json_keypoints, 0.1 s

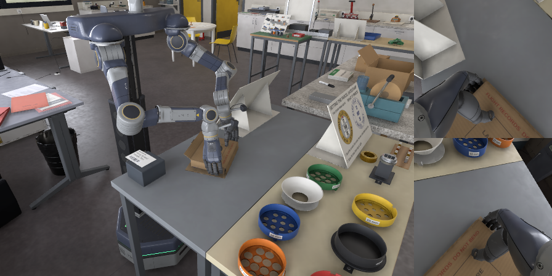R 517 -66 39, -6 46 -89, 48 -77 -43, 62, tips 16 8 124, 21 83 126, 4 86 125, -12 86 122, -28 88 110. L 470 108 38, 18 -46 -87, -2 -89 46, 62, tips 15 -8 124, 21 -85 125, 4 -85 125, -13 -86 122, -27 -85 110. Base. Camera 1012 -898 730, -48 72 -50, 83 56 1
{"right": {"points": [524.8, -120.6, 145.6, 497.7, -34.7, 56.5, 536.8, -97.2, 21.6], "thumb": [15.6, 7.8, 124.1], "index": [21.0, 83.0, 125.7], "middle": [3.9, 85.6, 125.4], "ring": [-12.3, 85.8, 121.5], "little": [-27.7, 87.6, 109.6]}, "left": {"points": [448.1, 162.6, 142.2, 468.7, 71.4, 56.5, 470.7, 144.3, 18.7], "thumb": [15.3, -7.8, 124.4], "index": [21.2, -85.0, 125.2], "middle": [3.6, -84.9, 125.2], "ring": [-12.7, -85.7, 121.7], "little": [-26.9, -85.1, 110.3]}, "base": [0.0, 0.0, 0.000]}

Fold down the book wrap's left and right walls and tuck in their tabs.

{"right": {"points": [527.7, -125.0, 143.1, 503.1, -43.8, 52.1, 535.0, -93.4, 22.9], "thumb": [15.9, 11.3, 124.1], "index": [21.5, 77.2, 125.5], "middle": [3.9, 85.4, 125.3], "ring": [-12.3, 85.9, 121.5], "little": [-27.6, 87.6, 109.7]}, "left": {"points": [450.3, 162.3, 142.1, 470.3, 73.5, 54.6, 472.8, 143.9, 19.2], "thumb": [15.0, -9.4, 124.5], "index": [21.5, -80.6, 125.3], "middle": [3.6, -84.3, 125.3], "ring": [-12.7, -85.9, 121.7], "little": [-28.0, -88.6, 108.9]}}
